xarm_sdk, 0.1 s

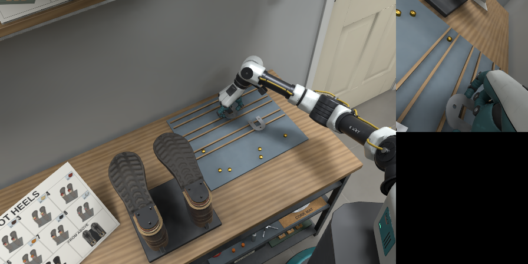R 501 -569 819, 0 0 -100, 83 56 0, 33, tips 14 14 111, 16 79 111, 7 45 63, -10 43 56, -22 41 51. Base. Camera 454 348 1956, 12 -58 -81, -99 -10 -7
arm.set_servo_cartesian([501.1, -569.1, 819.5, -179.9, 0.0, 123.8])
arm.set_gripper_position(295)
arm.move_thumb(14.4, 13.8, 111.2)
arm.move_index(15.7, 79.0, 111.3)
arm.move_middle(6.6, 45.4, 62.6)
arm.move_ring(-10.0, 43.2, 55.6)
arm.move_little(-21.7, 41.5, 51.3)
base.move(0.0, 0.0, 0.0)

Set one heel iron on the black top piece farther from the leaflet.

arm.set_servo_cartesian([500.8, -569.2, 822.8, -179.8, 0.0, 123.8])
arm.set_gripper_position(160)
arm.move_thumb(15.7, 27.4, 108.7)
arm.move_index(17.4, 66.2, 107.7)
arm.move_middle(6.6, 45.4, 62.5)
arm.move_ring(-10.1, 43.6, 55.3)
arm.move_little(-21.3, 41.5, 51.4)
